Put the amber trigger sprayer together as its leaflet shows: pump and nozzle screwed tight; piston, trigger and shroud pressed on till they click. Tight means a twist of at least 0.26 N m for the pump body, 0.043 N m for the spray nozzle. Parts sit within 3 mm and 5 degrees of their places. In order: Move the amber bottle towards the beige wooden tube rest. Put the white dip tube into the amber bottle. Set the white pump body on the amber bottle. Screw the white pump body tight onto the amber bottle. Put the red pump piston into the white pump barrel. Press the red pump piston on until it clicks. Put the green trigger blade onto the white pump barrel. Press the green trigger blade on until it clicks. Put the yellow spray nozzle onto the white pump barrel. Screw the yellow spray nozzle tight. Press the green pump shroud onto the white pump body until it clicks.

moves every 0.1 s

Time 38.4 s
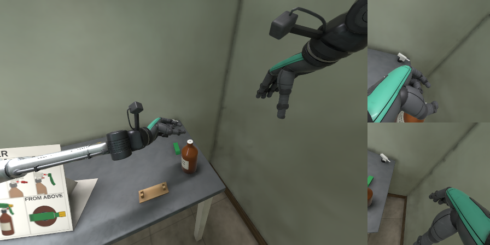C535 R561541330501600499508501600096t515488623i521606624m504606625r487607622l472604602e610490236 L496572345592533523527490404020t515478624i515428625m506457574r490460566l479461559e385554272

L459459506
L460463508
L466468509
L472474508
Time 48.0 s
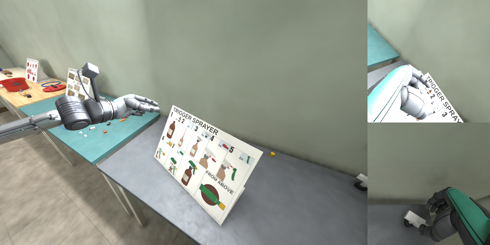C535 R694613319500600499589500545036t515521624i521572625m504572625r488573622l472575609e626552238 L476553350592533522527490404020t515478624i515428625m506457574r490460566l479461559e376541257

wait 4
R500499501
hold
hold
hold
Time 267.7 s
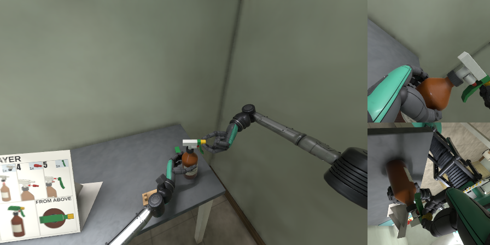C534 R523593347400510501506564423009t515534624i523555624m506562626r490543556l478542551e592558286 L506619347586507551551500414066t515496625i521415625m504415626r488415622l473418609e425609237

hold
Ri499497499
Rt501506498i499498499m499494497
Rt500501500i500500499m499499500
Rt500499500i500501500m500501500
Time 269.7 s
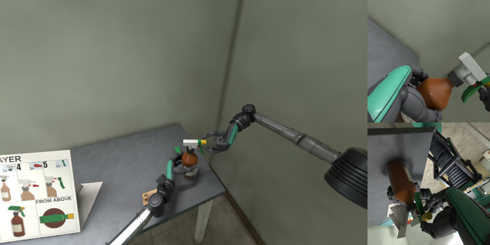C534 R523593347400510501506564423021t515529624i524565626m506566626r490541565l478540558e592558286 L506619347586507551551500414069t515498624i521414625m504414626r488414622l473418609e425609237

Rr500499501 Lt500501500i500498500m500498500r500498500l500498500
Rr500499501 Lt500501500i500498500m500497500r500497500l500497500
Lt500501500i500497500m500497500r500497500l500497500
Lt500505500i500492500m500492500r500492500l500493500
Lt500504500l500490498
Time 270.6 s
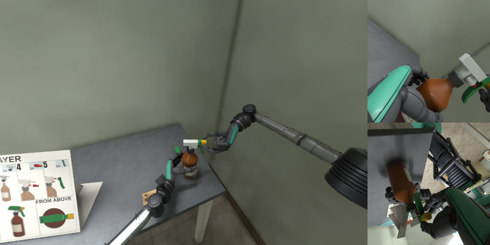C534 R525593347400510501506564423021t515529624i524565626m506566626r490540566l479540560e592558285 L505619346586508551551500414083t515502624i521405625m504405626r488405622l473403606e425609236

R526499500 L474492485
R525499500 L466483479
R517499500 L466474479
R508500500 L474469484
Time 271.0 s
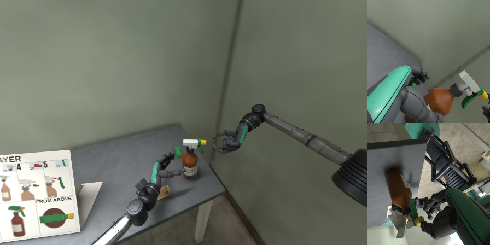C534 R534593347400510501506564423021t515529624i524565626m506566626r490540566l479540560e594558284 L492611338585508551551500414083t515502624i521405625m504405626r488405622l473403606e411604230

L484469491
L491474496
R500500500 L496482498
hold
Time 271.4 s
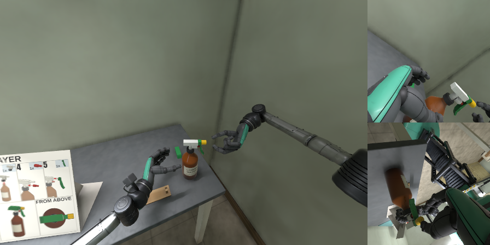C534 R534593347400510501506564423021t515529624i524565626m506566626r490540566l479540560e594558284 L489602336586508551551500414083t515502624i521405625m504405626r488405622l473403606e402597231

hold
hold
R500502500e500505499 L500501500e498500502
R500509500e497522498 L500508500e492503508
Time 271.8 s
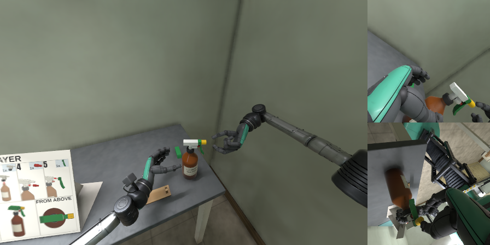C534 R534593347400510501506564423021t515529624i524565626m506566626r490540566l479540560e595558284 L489602336586507551551500414083t515502624i521405625m504405626r488405622l473403606e401597231

R500518500e495540497 L500518500e489509512
R500524500e494548497 L499524501e490515512
R500523501e494546498 L500522501e492517510
R500517500e494540499 L500517500e492515509
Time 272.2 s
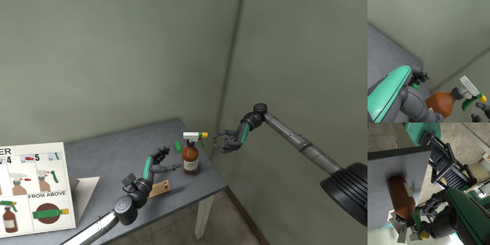C536 R534594345401510501506564423021t515529624i524565626m506566626r490540566l479540560e592566280 L488602334586508551551500414083t515502624i521405625m504405626r488405622l473403606e398593233

R500508499e493529499 Le494508507
Re494514499
hold
hold
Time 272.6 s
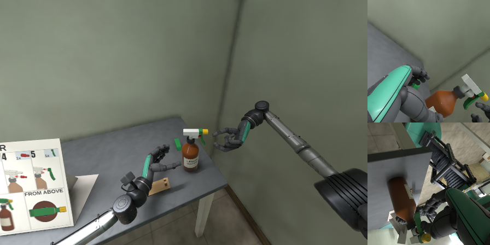C536 R534592344400510501506564423021t515529624i524565626m506566626r490540566l479540560e590571280 L488601333586507551551500414083t515502624i521405625m504405626r488405622l473403606e396592235

hold
hold
Li500499500
Lt500503500i501496500m500498500r500509500l500503502
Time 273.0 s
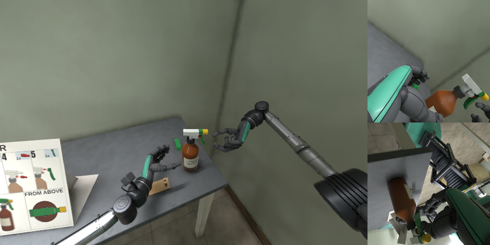C536 R534592344400510501506564423021t515529624i524565626m506566626r490540566l479540560e590571280 L488601333586507551551500414083t515502624i521404625m504404626r488405622l473403606e396592234

Lt500507500i501492500m501494500r500539487l502524504
Lt500509499i502495500m502491500r502553463l506551490
Li502495499m502492500r503538449l507552462
Lr502514461l504528454
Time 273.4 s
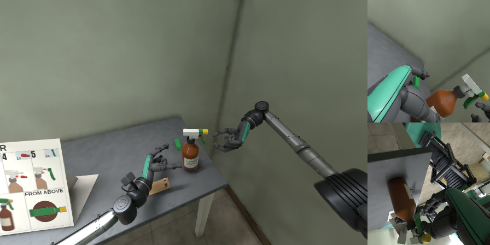C536 R534592344400510501506564423021t515529624i524565626m506566626r490540566l479540560e590571280 L488601333586507551551500414096t515511623i524397625m506395626r490460576l479462582e396592235

hold
hold
Lr500500498l500500497
Rt500497501i500504501m500501500 Ll501500498
Rt500487502i500515502m500509501r500499505l501499502
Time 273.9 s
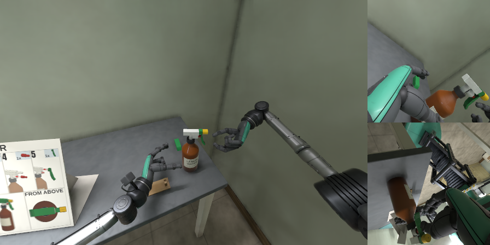C536 R534592344400510501506564423023t515528625i524566626m506566626r490540566l479540560e590571280 L488601333586507551551500414096t515512623i524395624m507394626r490460566l479462562e396592235

Rt500474502i499527502m499523502r499505532l502496516 Ll500500498
Rt500467498i498529499m498528501r496533552l498514541
Rt500473496i498524496m498528499r499564544l493548544
Rm499519497r500558520l492560524 Ll500499499
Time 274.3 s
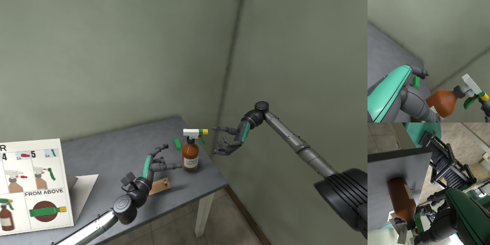C536 R534592344400510501506564423088t515494625i522599626m505596627r489573620l476555604e590571280 L488601333586507551551500414096t515512623i524395624m507394626r490460566l479462560e396592234

Rr499528502l495544501
Rr499511498l499523493
Rt500505501i499499500m500499500r499502499l500506497 Lt500499500i500501500m500501499
R502500500504501499500t500504501i499496500m500495500r499498500 L497497506500503502500t500494501i500507501m500506499
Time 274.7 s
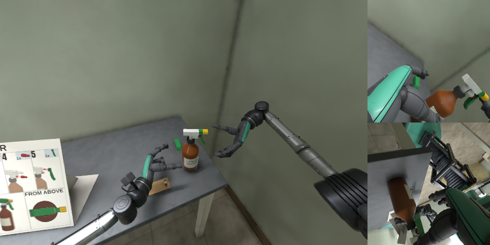C536 R534592344400510501506564423096t515489623i521603625m504606625r488605622l472602604e590571280 L488601333586507551551500414096t515512623i524395625m507395626r490460566l478461560e396592234

R504502499508501497500t500505501i500499500m500499500r500496500l500499501e514497493 L493494514499507505500t500489501i500512501m500511500
R508504498514502494500t500508502i501500500m500499500e523496486 L490490522500511510500t500485501i500513500m500513500
R511507498519503491500t500501500i500503499m500498500 L489489525501515514500t500487500i500511500m500512500
R514508497523504489500t500502501i500505499m500498501 L490488525503517518500t500488500i500511500m500512500
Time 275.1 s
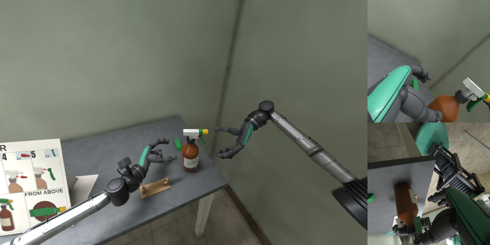C536 R537594344402517506510576436088t515497625i521597627m504603625r488601622l472601604e598570274 L486598341591518538538506408071t515496624i524411625m507409625r490460566l478461560e388583245

R514509496526504488500t500506501i500502499m500497500 L493490521504518521500t500487500i500512500m500512500
R512508494526504489500t500512501i500498500m500497500 L497493515506517522500t500489500i500511500m500512500
R509508493525504490500t500510501e523504468 L501497509507515521500i499502500m500502500
R507507493523503491500t500491498i500502499m500501500 L504499506507514519500t500502500i500501500m500501500
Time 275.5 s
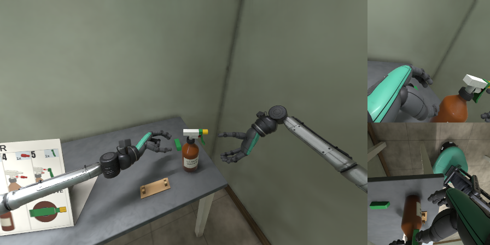C536 R541598342406528519520592466077t515506626i521597626m504599625r488601622l472601604e609571262 L485597347589542519511521403045t515483624i524423626m507422625r490460566l478461560e383565259

R504506494521503493500 L504500504506512518500t500501500i500501500m500501500
R502506494520503494500 L505501504505511516500t501487498i500509499m500508499r500500499l501500498
R501506493520503494500 L505501504505511516500t500499500i500501500m500501500r500500501l501500500
R499506491520504494500 L507502504506512517500t500501500i500499500m500501500r500500501
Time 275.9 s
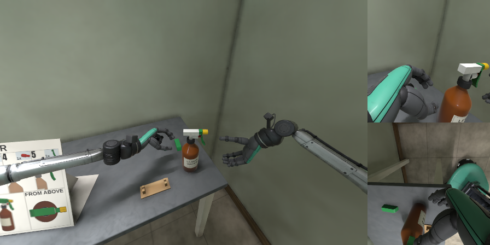C536 R543601340410529531529596494091t515494624i521600625m504601625r488601622l472601604e615571250 L487598348579561509489529405035t516477624i524428625m507426625r490460565l479461559e383551269

R497505490521504494500 L507502505506513518500m500499500l500500501
R495506489524505493500 L508504506506515520500
R493507488527506493500 L508505509507516522500
R490508486528506492500 L508506513507518523500
